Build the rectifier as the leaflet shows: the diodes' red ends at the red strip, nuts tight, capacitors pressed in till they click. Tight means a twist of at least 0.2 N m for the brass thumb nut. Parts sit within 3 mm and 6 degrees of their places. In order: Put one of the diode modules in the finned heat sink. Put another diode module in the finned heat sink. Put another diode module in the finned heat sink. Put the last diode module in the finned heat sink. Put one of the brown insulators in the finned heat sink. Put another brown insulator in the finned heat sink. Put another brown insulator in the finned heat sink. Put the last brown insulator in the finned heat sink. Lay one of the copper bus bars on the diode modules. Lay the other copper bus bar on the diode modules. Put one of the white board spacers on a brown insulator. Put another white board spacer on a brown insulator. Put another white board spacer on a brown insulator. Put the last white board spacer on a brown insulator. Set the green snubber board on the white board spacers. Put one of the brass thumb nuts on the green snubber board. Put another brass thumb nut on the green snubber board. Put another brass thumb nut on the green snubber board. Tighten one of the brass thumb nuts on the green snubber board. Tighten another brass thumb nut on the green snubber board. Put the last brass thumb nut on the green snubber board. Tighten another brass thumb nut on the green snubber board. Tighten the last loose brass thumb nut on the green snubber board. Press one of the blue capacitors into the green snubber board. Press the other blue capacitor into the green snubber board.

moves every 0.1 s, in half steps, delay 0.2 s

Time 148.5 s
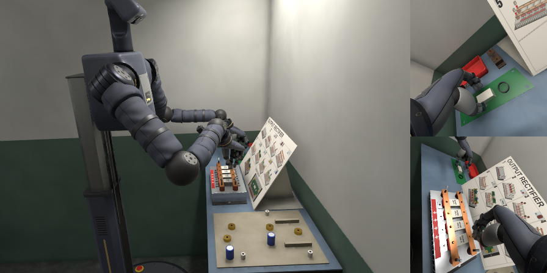C519 R522621517501600501562499578003t515537624i524554625m505557625r490541557l478541552e480578419 L543643618500600500400500499036t515479625i524427625m506427625r490460566l478461560e439589620

R509496617504440500500
R507496604504446498500
R504500586502456498500
R503506556502470500500
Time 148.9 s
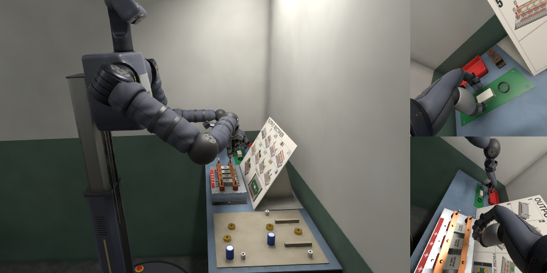C519 R524620546500600503515497599003t515537624i524554625m505557625r490542556l478542551e496571445 L543643618500600500400500499036t515479625i524427625m506427625r490460566l478461560e439589620

R503508530502484500500
R501506514502492500500
R500504506
R500502502
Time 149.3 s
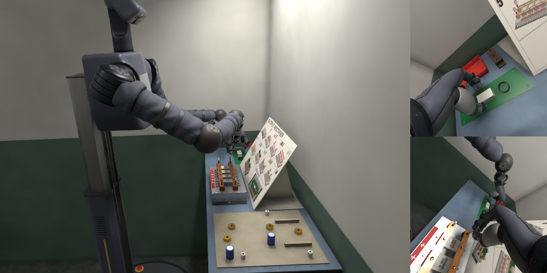C519 R525621555500600504500496600003t515537624i524554625m505557625r490542556l478542551e498570455 L543643618500600500400500499036t515479625i524427625m506427625r490460566l478461560e439589620

hold
hold
hold
R498510498500500498500
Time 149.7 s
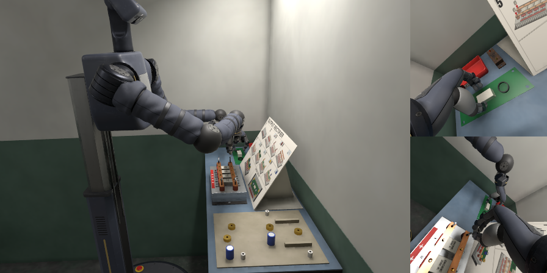C519 R525621556500600504499496600003t515537624i524554625m505557625r490542556l478542551e498570456 L543643618500600500400500499036t515479625i524427625m506427625r490460566l478461560e439589620

R496518498
R498518498
R500514500
R500512500
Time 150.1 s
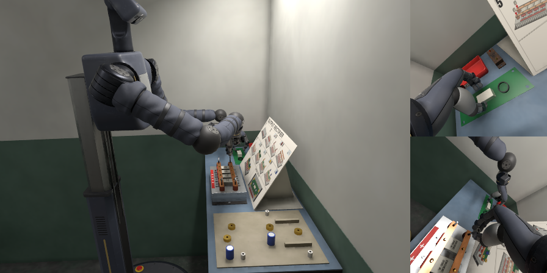C519 R524624555500600504499496600003t515537624i524554625m505557625r490542556l478542551e497572456 L543643618500600500400500499036t515479625i524427625m506427625r490460566l478461560e439589620

R500508500
R500504500
hold
hold
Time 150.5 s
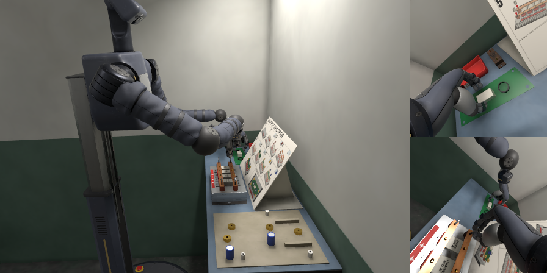C519 R524626555500600504499496600003t515537624i524554625m505557625r490542556l478542551e496572457 L543643618500600500400500499036t515479625i524427625m506427625r490460566l478461560e439589620

hold
R500514500
R500528498
R498532498
R500526500
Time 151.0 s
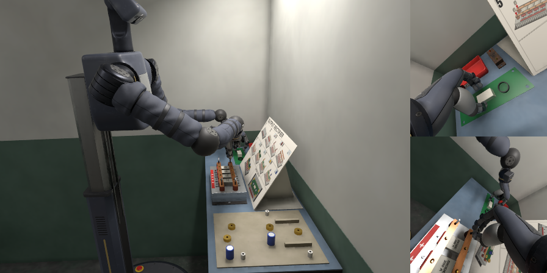C519 R524629555500600504499496600003t515537624i524554625m505557625r490542556l478542551e496573457 L543643618500600500400500499036t515479625i524427625m506427625r490460566l478461560e439589620

R500516500
hold
hold
hold
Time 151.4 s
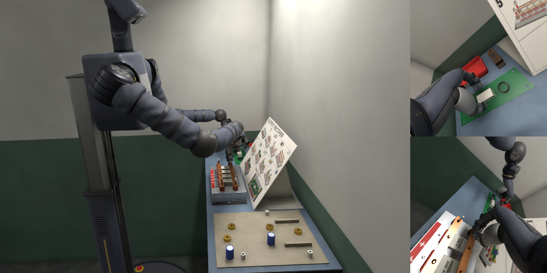C519 R524633555500600504499496600003t515537624i524553625m505557625r490542556l478542551e494575458 L543643618500600500400500499036t515479625i524427625m506427625r490460566l478461560e439589620

hold
R500500500t500508497i499496498m500496498r500501500
Rt500503499i500499499m500499499
R500498500t500499500i500501500m500501500r500499500
Rt500498500i500502500m500502500r500499500
Rt500497500i500503500m500503500
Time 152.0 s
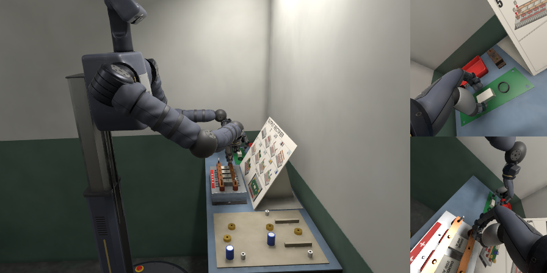C519 R524633555500600504499496600004t515537624i524554625m505558625r490542556l478542551e494575458 L543643618500600500400500499036t515479625i524427625m506427625r490460566l478461560e439589620

R500496498t500496500i500504500m500504500
R500482498t500492500i500511500m500508500r500500503l500498504
R500464498i500509500m501505500r500499503l500499503e516480491
R502436490498506500500t500496500r500499507l501498505
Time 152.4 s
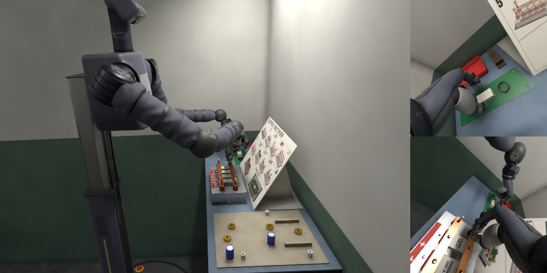C519 R524632555500600504499496600012t515533624i524558625m505562625r490541556l478542551e494575458 L543643618500600500400500499036t515479625i524427625m506427625r490460566l478461560e439589620

R505416474498514500500l501500503
R513430437500532500500l500500503
R518456401500552500500r500500502l500500502
R521482381498562502500r500500502
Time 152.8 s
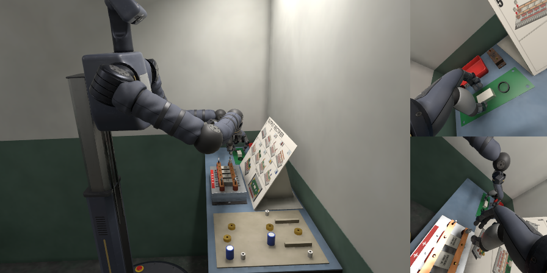C519 R525618551501600503508497600024t515528624i524566625m506566625r490540563l479540556e498569452 L543643618500600500400500499036t515479625i524427625m506427625r490460566l478461560e439589620

R522500377498566502500r500500502l500500501
R524508377498566502500l501500501
R523510379498566502500
R523510379498566502500
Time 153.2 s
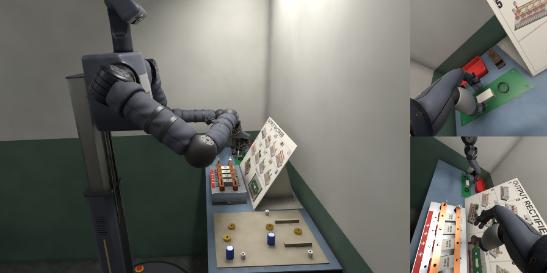C519 R530614524502600502553497585024t515527624i524566625m506566625r490540566l478540558e493570430 L543643617500600500400500499036t515479625i524427625m506427625r490460566l478461560e439589620

R526510377498566502500l500499501
R526510377498566502500
R528512377498566502500e458498452
R535512379498564502500e468494461
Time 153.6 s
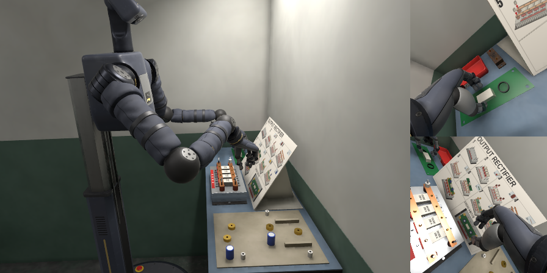C519 R536616494501600501590499543024t515527624i524566625m506566625r490540566l479539559e478573410 L543643618500600500400500499036t515479625i524427625m506427625r490460566l478461560e439589620

R545516388500560502500e477496475
R553546426500540502500
R556578466498516500500
R538596492498504500500
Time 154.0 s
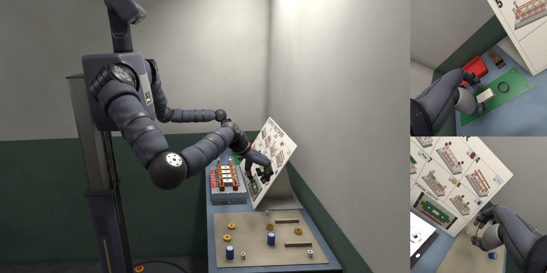C519 R544619472500600501600500504024t515527624i524566625m506566625r490540566l479539560e473573404 L543643618500600500400500499036t515479625i524427625m506427625r490460566l478461560e439589620

R516594501
R502570502
R498542502
R498522502
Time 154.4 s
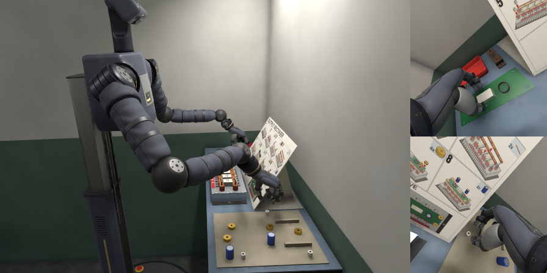C519 R551640470500600500600500500024t515528624i524566625m506566625r490540566l479539560e472579410 L543643618500600500400500499036t515479625i524427625m506427625r490460566l478461560e439589620

R498512502
R500506502
hold
hold
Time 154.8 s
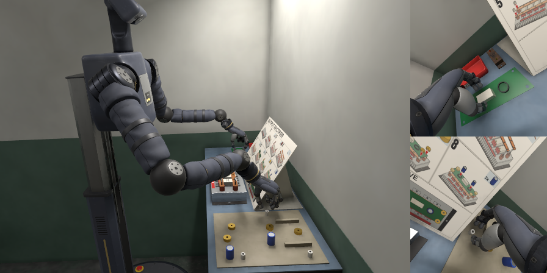C519 R551643470500600500600500501024t515528624i524566625m506566625r490540566l479539560e471581412 L543643618500600500400500499036t515479625i524427625m506427625r490460566l478461560e439589620

hold
R500512500t500505500i500496500m500496500
R502524500e504502506
R500528500i499496500m500496500
R500524500t500504500i499496500m500496500
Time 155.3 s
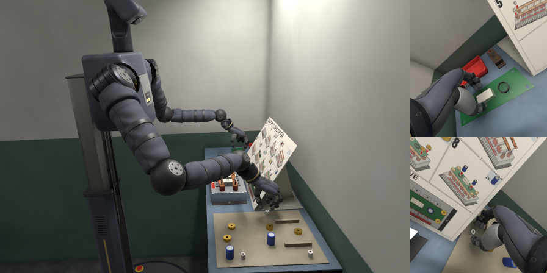C519 R551644470500600500600500501022t515529624i524566625m506566625r490540566l479539560e471581412 L543643618500600500400500499036t515479625i524427625m506427625r490460566l478461560e439589620

R498514500t500504500i500496500m500496500
Rt500504500i500496500m500495500
R500500500t500504500i500496500m500495500
Rt500499500i500495500m501500500
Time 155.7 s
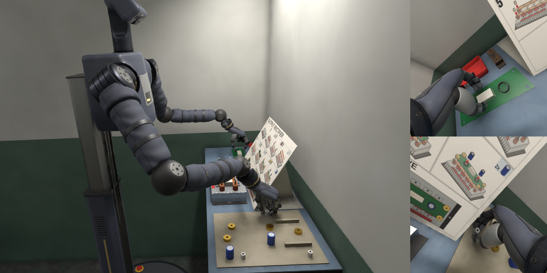C519 R551649470500600500600500501010t515535624i524559625m506559625r490540566l479539560e471582413 L543643618500600500400500499036t515479625i524427625m506427625r490460566l478461560e439589620

R500498500t500503499i500499499m500499499
R500492500t501508498i499499499m500497499r500500499l500501499
R500482498t501510497i499499499m499496498r500500497l501500497
R500466498i499497499l501500497
